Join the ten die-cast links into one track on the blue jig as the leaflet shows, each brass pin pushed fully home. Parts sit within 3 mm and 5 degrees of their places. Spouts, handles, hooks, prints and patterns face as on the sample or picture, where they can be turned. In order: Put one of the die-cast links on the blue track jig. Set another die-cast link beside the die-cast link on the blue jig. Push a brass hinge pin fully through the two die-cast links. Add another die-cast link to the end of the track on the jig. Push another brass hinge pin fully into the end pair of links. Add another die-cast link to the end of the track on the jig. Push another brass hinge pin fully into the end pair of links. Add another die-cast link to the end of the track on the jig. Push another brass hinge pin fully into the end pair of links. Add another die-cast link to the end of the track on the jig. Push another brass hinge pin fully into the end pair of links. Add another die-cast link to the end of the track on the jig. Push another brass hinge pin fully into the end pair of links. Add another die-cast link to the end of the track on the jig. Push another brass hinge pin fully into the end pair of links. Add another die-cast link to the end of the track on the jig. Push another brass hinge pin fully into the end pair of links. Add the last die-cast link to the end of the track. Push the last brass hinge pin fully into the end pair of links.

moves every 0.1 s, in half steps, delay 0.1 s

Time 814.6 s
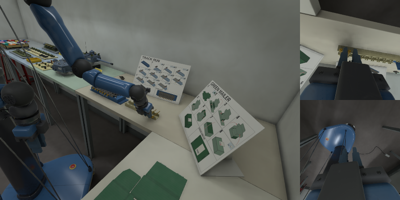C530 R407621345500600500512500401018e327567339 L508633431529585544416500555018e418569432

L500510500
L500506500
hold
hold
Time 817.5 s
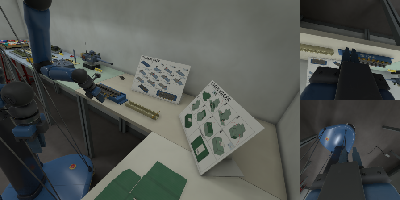C530 R407621345500600500512500401018e327567339 L432627452529585544417500555008e346581462

L480522520
L494512510
hold
hold
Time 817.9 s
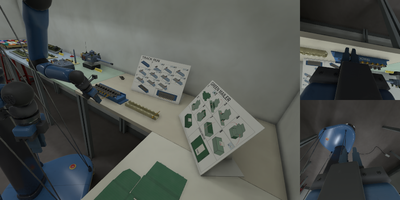C530 R407621345500600500512500401018e327567339 L427630456529585544416500555008e338579465

hold
L500508500500498500500
L502516500500496500500
L504512502
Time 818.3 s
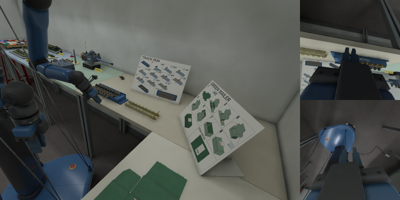C530 R407621345500600500512500401018e327567339 L427632456529585545416500554008e339579465

L504504504
L506500508
L508500512
L512500518
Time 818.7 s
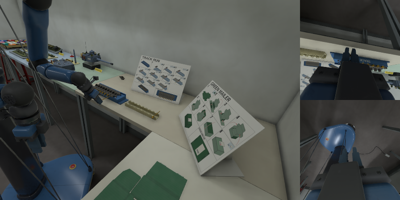C530 R407621345500600500512500401018e327567339 L428633457528585545416500553008e339579464

L516500526
L524500534
L530500542
L532500546
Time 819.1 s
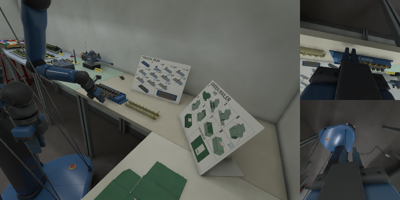C530 R407621345500600500511500401018e327567339 L432633462528585544416500554008e339580460

L530500548
L528500542
L526500536
L522500530
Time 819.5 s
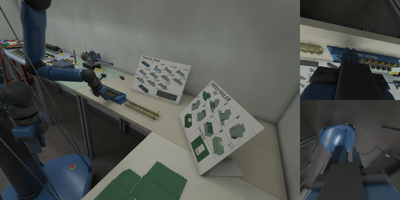C530 R407621345500600500512500401018e327567339 L437633470528585544416500554008e341581454

L516500524
L512500518
hold
hold
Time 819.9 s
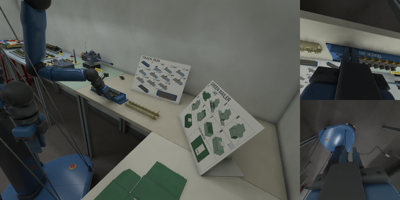C530 R407621345500600500512500401018e327567339 L439633473528585544416500554008e343581451

hold
L504500504
L502500500502500498510
L500500500502500498509
hold
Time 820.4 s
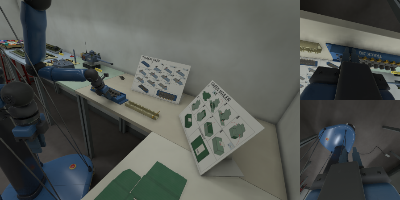C530 R407621345500600500512500401018e327567339 L439633473528585544416500554008e343581452

hold
hold
hold
hold
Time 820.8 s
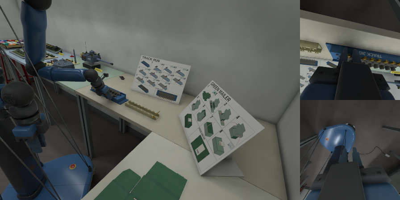C530 R407621345500600500512500401018e327567339 L439633474529585545416500554017e342581452

hold
L496484494
L492466488500500500511
L488448488500498500500
L486436498498494500500
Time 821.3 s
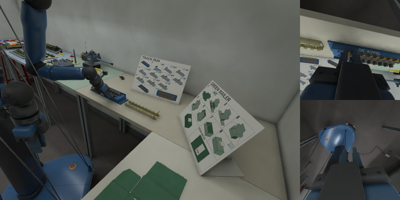C530 R407621345500600500512500401018e327567339 L438628472529585545416500554017e342581453

L490446532494488502500
L493464566492482502500
L501482590490476500500
L505494604490474500500
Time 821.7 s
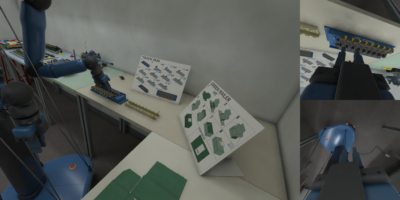C530 R407621345500600500512500401018e327567339 L436617481524587543410502544028e343581449

L507500608492474500500
L507502608492474500500
L507502610492474502500
L505500608492474502500
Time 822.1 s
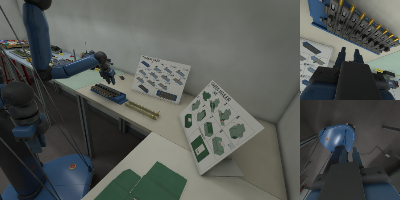C530 R407621345500600500512500401018e327567339 L437617505515590540403505525028e357584445

L507500608494474500500
L507502608496474502500
L507500608496472502500
L507500608496472502500
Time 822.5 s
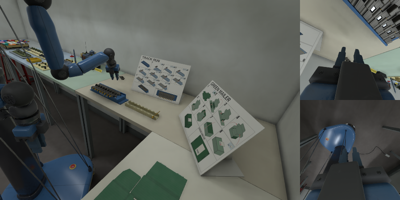C530 R407621345500600500512500401018e327567339 L439618529506592538400505505028e374585455

L507500608496474502500
L507500608496474502500
L507500608496472502500
L507500608498472502500
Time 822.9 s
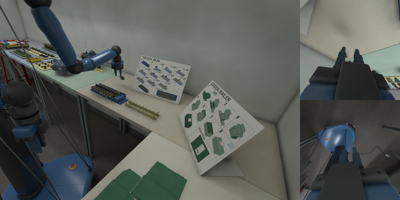C530 R407621345500600500512500401018e327567339 L440618553498594535401503484028e388580472

L507504606500472502500
L507512604500474504500
L507526592500478504500
L507538576500480502500
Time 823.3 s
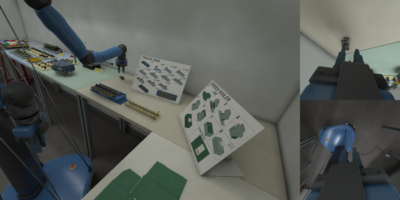C530 R407621345500600500512500401018e327567339 L441620577488594532407500465028e399569491

L506538554500486500500
L504530530502492500500
L502520510
hold
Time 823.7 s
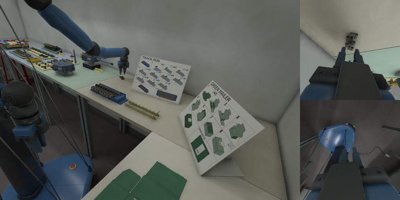C530 R407621346500600500512500401018e327567339 L441628587485594530410500456028e406558504

hold
hold
L502502500
L502512498
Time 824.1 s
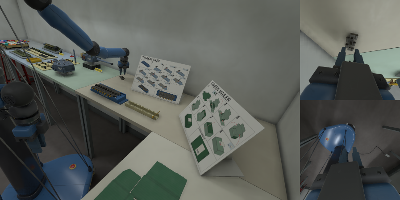C530 R407621345500600500512500401018e327567339 L442628587485594531410500456028e406557504

L500522498500498500500
L500528498
L500526498
L500520498
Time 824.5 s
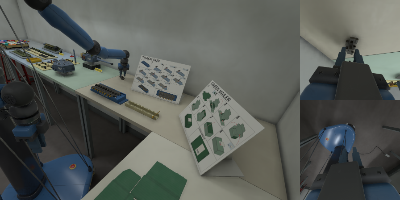C530 R407621345500600500512500401018e327567339 L442633586485594530411500455028e407556505

L500514498
L500506500
hold
hold
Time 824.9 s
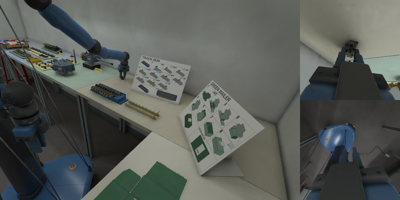C530 R407621345500600500512500401018e327567339 L442636586485594531411500455028e408555506

L500498500500500500472
hold
hold
hold
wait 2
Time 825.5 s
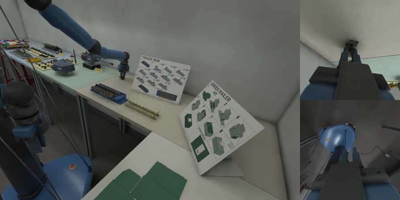C530 R407621345500600500512500401018e327567339 L442636586485594531411500455009e408555506

hold
hold
L498486498
L500472496500502500500
L502452482500506500500
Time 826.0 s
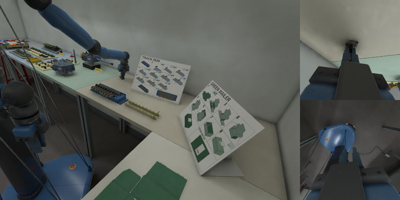C530 R407621345500600500512500401018e327567339 L442635586485594530411500455007e407556505

L504436460498510500500
L507434434496516500500
L511440414496524500500
L511460404496526500500
